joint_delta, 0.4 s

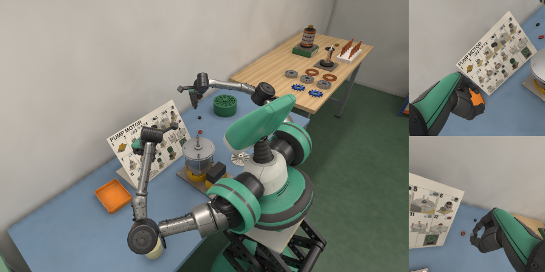R joints 120 37 -77 94 -115 107 -103, 592 -161 277, 0 0 -100, 87 -49 0, 1, tips 16 35 124, 17 57 126, 6 45 63, -10 43 56, -22 42 51. L joints 90 60 -32 119 79 -106 38, 473 239 295, -1 0 -100, -99 17 1, 14, tips 15 -27 124, 15 -68 126, 6 -44 74, -10 -40 66, -21 -40 59. Torso joints 149. Base. Camera -197 633 1056, 51 -55 -66, -75 -66 -3

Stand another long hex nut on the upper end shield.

R649446372577681590812499t502516494i502485495m500500500r500499500l500500500 L497501501501500502500501t500500500i500500500m500500499r500500500l500500500 T501 B500500500
